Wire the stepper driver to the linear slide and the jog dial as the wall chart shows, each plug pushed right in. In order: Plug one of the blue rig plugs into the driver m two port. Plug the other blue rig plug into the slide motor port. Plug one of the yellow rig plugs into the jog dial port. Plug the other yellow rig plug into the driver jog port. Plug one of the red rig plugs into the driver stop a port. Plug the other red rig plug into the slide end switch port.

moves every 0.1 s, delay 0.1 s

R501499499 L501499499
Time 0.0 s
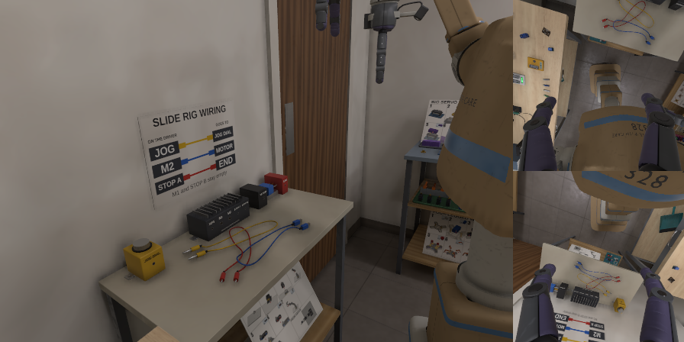C519 R572511439500600500465500406126t500426646i500574647e615443477 L532487390500600500535500594126t500575646i500426647e577440344

R501502499e489508504 L501502499
R501508499e479520507 L501508499e498508496
R501514499e482525505 L501514499e498514495
R501514498e492520501 L501514498e499516497
R502508498e498510498 L502508498e499510500
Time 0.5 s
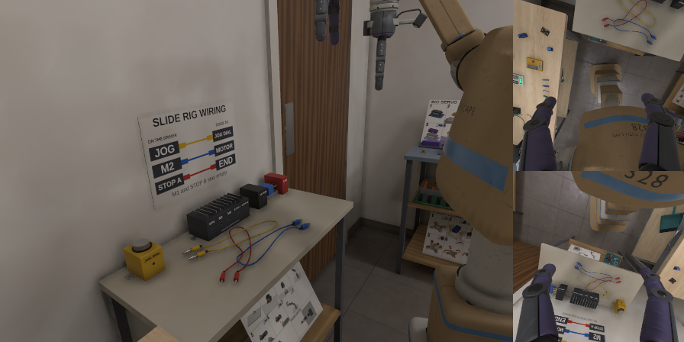C519 R572515439500600500465500406126t500426646i500574647e610449479 L532492390500600500535500594126t500575646i500426647e577443343

hold
hold
hold
hold
R495511500500506500500t500508500i500492500e497502502 L498508495500493500500t500492500i500508500
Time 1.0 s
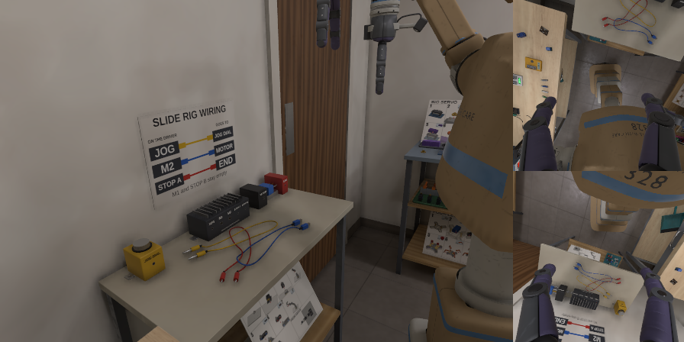C519 R572517439500600500465500406126t500426646i500574647e609452479 L532493390500600500535500594126t500575646i500426647e577445342

R491523501500513501500t500512500i500488500e494505504 L496517490500485499500t500488500i500512500
R486535502500519501500t500511500i500489500e490507505 L494526486500477498500t500489500i500511500
R483542502500522501500t500508499i500490499e483511504 L493532485500472498500t500492500i500511500
R481546503500524501500t500506500i500489500e475517505 L492535484500470498500t500494500i500511500e468505483
R481547503500525501500t500505500i500489500e470522505 L492535483500470498500t500495500i500511500e458510481
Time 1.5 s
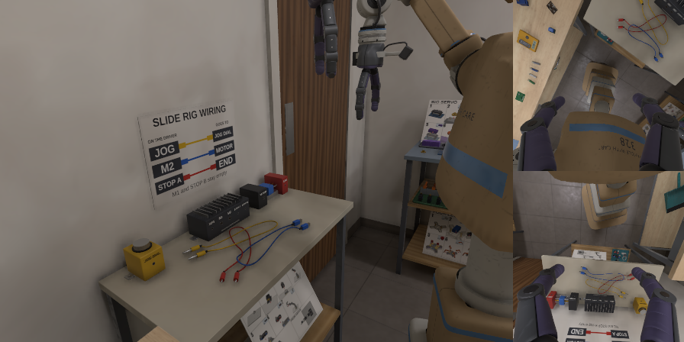C519 R565533440500600501440501420101t500440646i500558647e605455480 L529505385503600501500499600102t500560646i500442647e571445337

R480549503500526501500t500506500i500488500 L493536482500469497500t500494500i500511500e453515476
R480548503501526501500t500507500i500489500 L493535482500469498500t500493500i500511500e457518473
R481549503501526502500t500508500i500489500 L493536481500469498500t500492500i500511500
R481548504501526502500t500508500i500488500 L493536482501469498500t500492500i500511500
R481548504501526502500t500508500i500488500 L494536483501469498500t500492500i500512500
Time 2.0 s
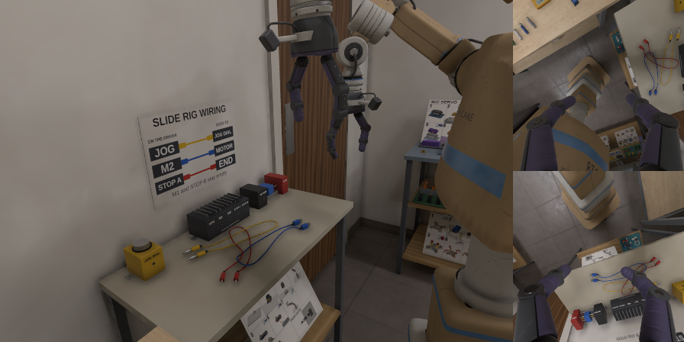C519 R555556442500600502413501451077t500449646i500543647e589467481 L525523377506600504452500587077t500551646i500457647e549452323

R480548504501526501500t500508500i500488500 L493536484501469498500t500492500i500512500
R480549504500526501500t500508500i500488500 L493536484502469498500t500492500i500512500
R480549505501526502500t500511500i500488500 L493536483502468499500t500489500i500513500
R481549505501526502500t500512500i500494500 L494536483502468499500t500488500i500506500e484523476
R480548505501526502500t500512500i500495500e482545494 L494535484502469499500t500488500i500506500
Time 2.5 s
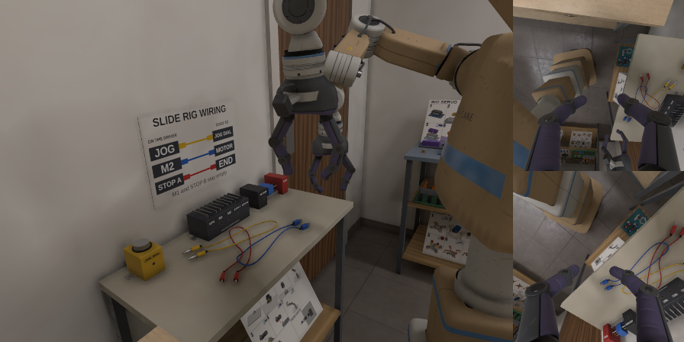C519 R544584444501600504400501500041t500465646i500523647e575486479 L520544367505599511410500543042t500535647i500476647e535465309

R480548505501526501500t500512500e484549492 L494535484503469500500t500487500
R481549505501525501500t500505498i500489497 L493536484503469500500t500494498i500512497
R481547505501525501500t500504500i500499500 L493536484502469500500t500495500i500501500
R482544504501523501500t500506498i500492497e493548484 L494535484502469500500t500498500
R486535504501519501500t500512496i500486494e497542486 L494535484502469501500i500496501
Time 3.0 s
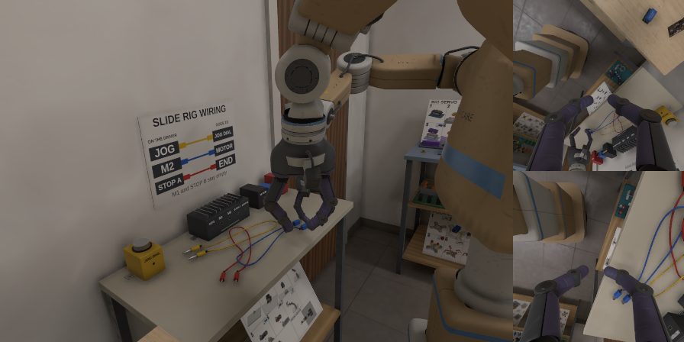C519 R533609446503600504410501543022t500478646i500516646e568509473 L515564359499599516401501489021t500521646i500484646e530478297

R491527504500514501500t500501501i500504501 L494536484502468501500
R496514503500508501500 L494535485502469502500
L494535485502468502500
L494535485502469502500
Rt500499500 L494536485502469502500
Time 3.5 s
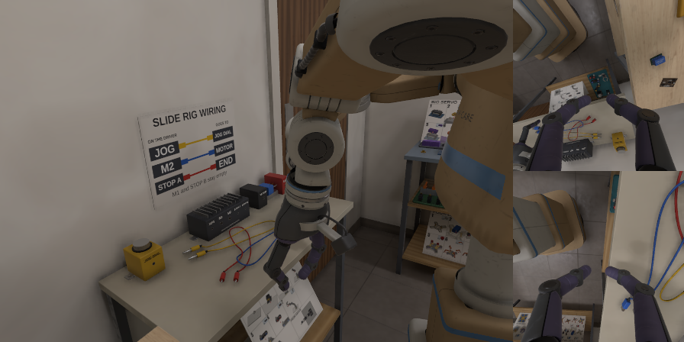C519 R529619447504600504419501558022t500481646i500519646e567522469 L511583351488598516423500437023t500520646i500481647e526490291

L494534485502470503500
L494532486501472503500
L495525489501477502500
L497519493501483502500
L500510496500490501500
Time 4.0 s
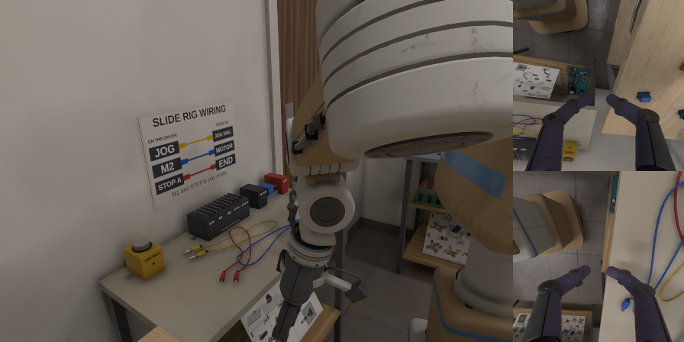C519 R529619447503600504419500558023t500480646i500520647e567522469 L507600343478597510461501408023t500520646i500481647e523502291

L501502499
hold
hold
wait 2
R503498501 L502497501
R503497501 L503496502
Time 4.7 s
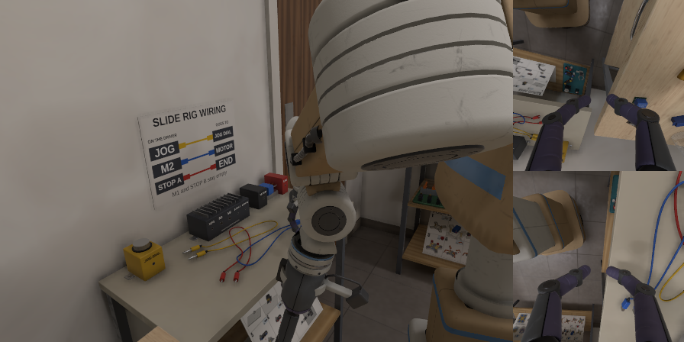C519 R529619447503600504419500558023t500480646i500520647e567522469 L507601343477597508466500406023t500520646i500481647e523504292

hold
hold
L501499500
R502499500
B503499496
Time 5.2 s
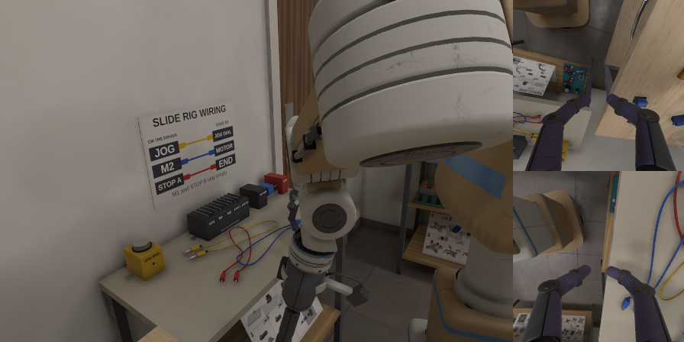C519 R529618447503600504419500558023t500480646i500520647e567522469 L507601343477597509466500406023t500520646i500481647e522503292

B510497489
B518495480
B525492471
B531490463
B535488458
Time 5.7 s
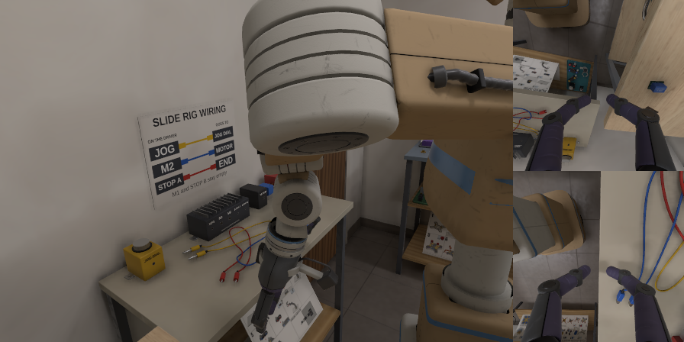C519 R527619458504600504423500563023t500480646i500520647e566522476 L497601356478597510460500408023t500520646i500481647e512504302

B538487455
B539487454
B539487455
B535489460
B531490465
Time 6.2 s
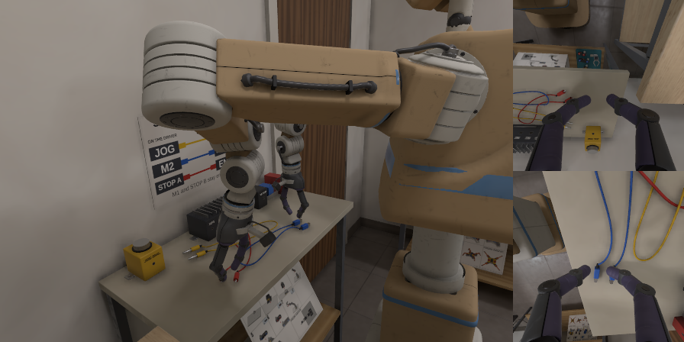C519 R524619483504600503433500574023t500480646i500520647e566522497 L480601386479597513447500415023t500520646i500481647e485503333

B524492471
B516495481
B508498491
hold
hold
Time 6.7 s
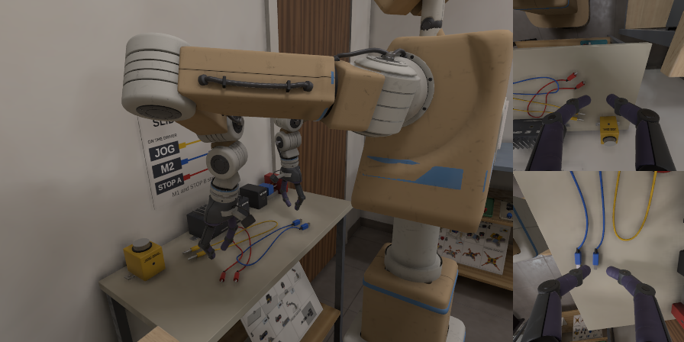C519 R524619498504600503440500580023t500480646i500520647e567521508 L472601405481597515440500420023t500520646i500481647e472503351

hold
hold
R506510503500501500500
R511521503500502501500
R513529503500503501500e507529503
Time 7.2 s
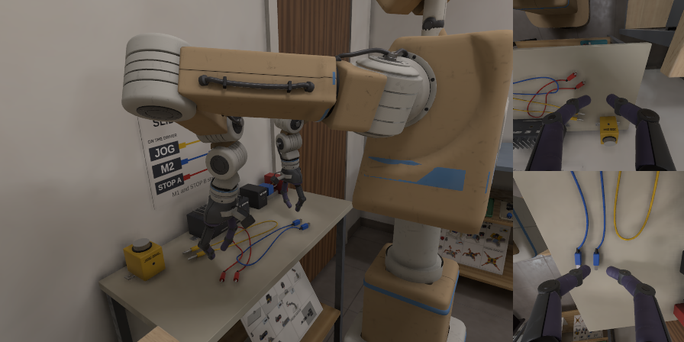C519 R526621498505600503440500580023t500480646i500520647e567523508 L472601405481597515440500420023t500520646i500481647e472503352

R511531503t500505500i500495500e508534499
R508528502500501500500e505529494
R504520501t500505500i500495500e502521492
R502509499t500505500i500495500
R502502499t500505500i500495500
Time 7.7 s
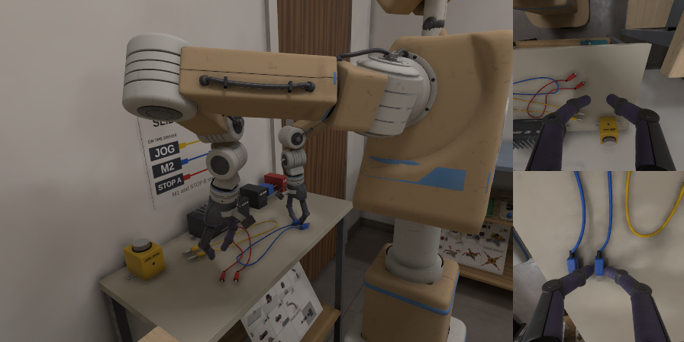C519 R529635499505600503442500582013t500485646i500515647e570536508 L472601405481597515440500420023t500520646i500481647e472504351

Rt500505500i500498500
Rt500506497i500491496
Rt500511495i500482492
Rt500515492i500475488
Ri500477489
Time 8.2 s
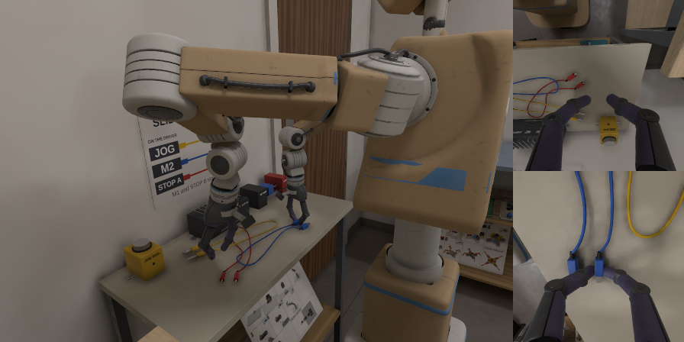C519 R529635499504600503442500582008t500488646i500512646e570537508 L472601405481597515440500420023t500520646i500481647e472504352

R502499501t500516493i500477489
R502493501
R502486500
R501480499
R502477500
